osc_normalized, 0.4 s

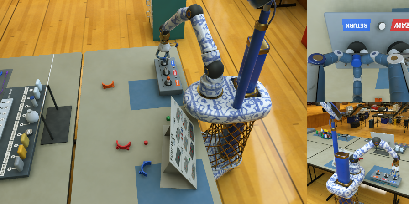R 283 -434 899, 0 0 -100, 51 86 0, 19, tips 0 -21 133, 14 7 132, -14 7 133. Base. Camera 533 1178 2166, -7 -68 -73, -99 12 -1

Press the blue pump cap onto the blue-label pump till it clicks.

[0.005, 0.001, -0.004, 0.000, 0.000, 0.000, 0.46, 0.000, -0.048, 0.001, 0.059, 0.041, 0.004, -0.060, 0.041, 0.000, 0.000, 0.000, 0.000]
